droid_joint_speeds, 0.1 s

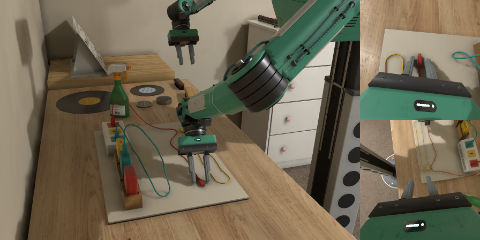R joints 52 73 -74 122 -80 57 -60, 419 -245 251, -7 57 -82, 99 13 1, 34. L joints 55 24 -106 89 48 -103 171, 452 211 26, -1 65 -76, 100 2 0, 31. Torso joints 784. Base. Camera 639 1071 591, -13 -91 -40, -99 15 0

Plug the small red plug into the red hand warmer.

[0.00, 0.00, 0.00, 0.00, 0.00, 0.00, 0.00, 0.69, 0.00, -0.01, 0.00, -0.01, 0.01, -0.01, 0.00, 1.00, 0.000, 0.000, 0.000, 0.00]
